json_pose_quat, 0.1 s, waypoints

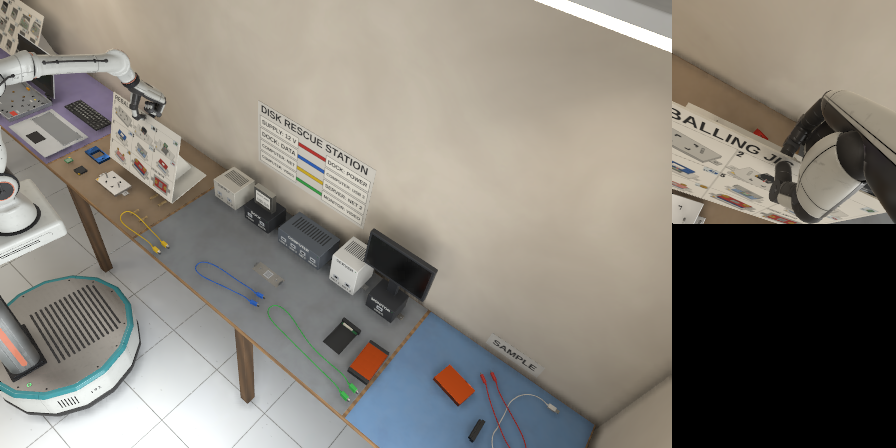R 627 48 330, -24 -1 -97, 97 0 -24, 0, tips 25 54 155, 27 73 156, 9 64 89, -14 61 79, -31 59 72. Base. Camera -26 -1554 1550, 52 44 -73, 72 -68 11
{"arm": {"position": [0.627, 0.048, 0.330], "rotation": [0.084, -0.700, -0.703, 0.089], "gripper": 0.000, "thumb": [0.025, 0.054, 0.155], "index": [0.027, 0.073, 0.156], "middle": [0.009, 0.064, 0.089], "ring": [-0.014, 0.061, 0.079], "little": [-0.031, 0.059, 0.072]}, "base": [0.000, 0.000, 0.000]}

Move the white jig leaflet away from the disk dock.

{"arm": {"position": [0.658, 0.198, 0.319], "rotation": [0.090, -0.696, -0.708, 0.081], "thumb": [0.029, 0.081, 0.138], "index": [0.032, 0.049, 0.138], "middle": [0.009, 0.064, 0.090], "little": [-0.030, 0.059, 0.073]}, "base": [0.000, 0.001, 0.000]}
